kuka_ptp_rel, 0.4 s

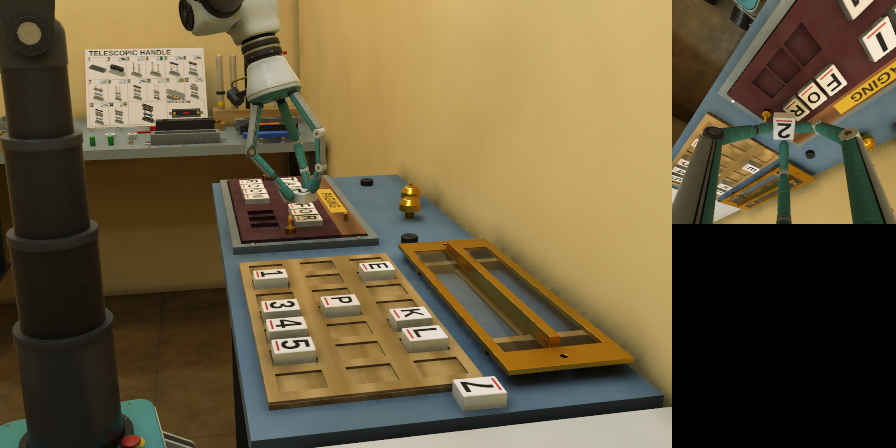R joints 69 46 -122 132 36 -88 97, 371 -208 80, 20 -29 -94, 98 10 17, 29, tips 0 -24 199, 19 12 199, -14 8 197. Torso joints 524. Base. Camera 26 -1263 360, 34 90 -29, 94 -35 0

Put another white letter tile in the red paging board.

PTP_REL {A1 -5.50, A2 -4.04, A3 -2.64, A4 2.12, A5 -15.22, A6 0.43, A7 -21.93}
GRIP(13.7)
